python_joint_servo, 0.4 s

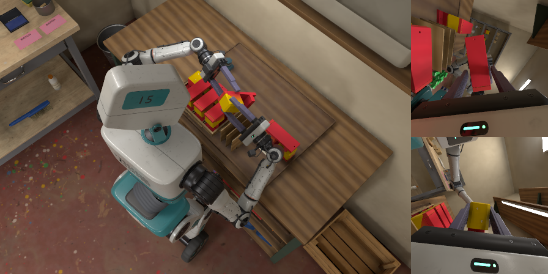R joints 8 20 8 124 -62 72 -114, 367 -83 284, 9 96 25, 42 -27 87, 55. L joints 67 33 -59 91 142 -63 -128, 420 -57 267, -32 -94 -13, 42 -27 87, 69. Torso joints 315. Base. Camera -222 -484 1458, 33 29 -90, 64 -77 -2
right.servo_j([0.132, 0.341, 0.140, 2.159, -1.078, 1.257, -1.986])
right.gripper.move(0.055)
left.servo_j([1.163, 0.571, -1.036, 1.585, 2.480, -1.106, -2.236])
left.gripper.move(0.069)
torso.move(0.315)
base.move(0.000, 0.000, 0.000)

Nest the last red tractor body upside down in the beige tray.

right.servo_j([0.132, 0.340, 0.141, 2.159, -1.077, 1.257, -1.988])
right.gripper.move(0.045)
left.servo_j([1.158, 0.546, -1.048, 1.631, 2.446, -1.046, -2.200])
